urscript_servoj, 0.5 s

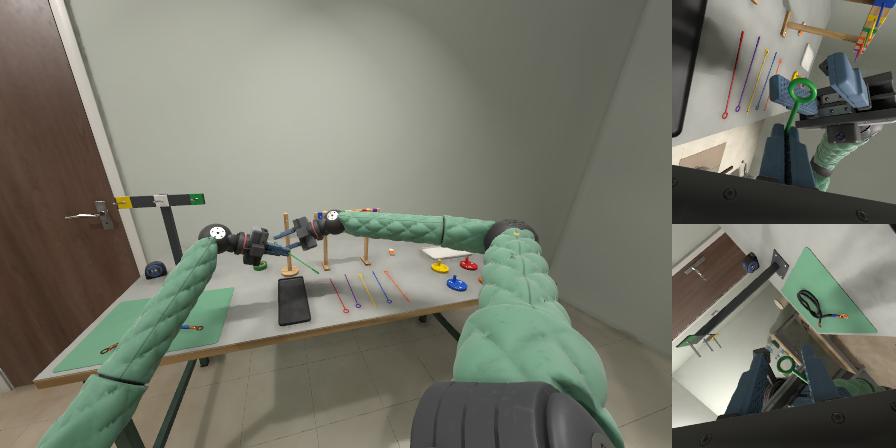R joints -41 93 41 111 142 -31 -118, 741 -490 220, 64 69 -35, -55 9 -83, 36. L joints 61 -14 -48 74 93 -74 -134, 686 -473 213, -40 -83 -37, -14 -35 93, 3. Torso joints 543. Camera 122 -79 544, 62 -71 -33, -75 -66 0
servoj([-0.7216, 1.6188, 0.7114, 1.9296, 2.4782, -0.5355, -2.0569]) # right
rq_move(171) # right
servoj([1.0643, -0.2397, -0.8352, 1.2977, 1.6174, -1.2843, -2.3444]) # left
rq_move(249) # left
set_torso([0.543])

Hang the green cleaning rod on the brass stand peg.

servoj([-0.6695, 1.5087, 0.7487, 1.9072, 2.3978, -0.6805, -2.0162]) # right
servoj([1.1031, -0.2172, -0.8678, 1.3075, 1.5330, -1.2625, -2.3839]) # left
rq_move(255) # left
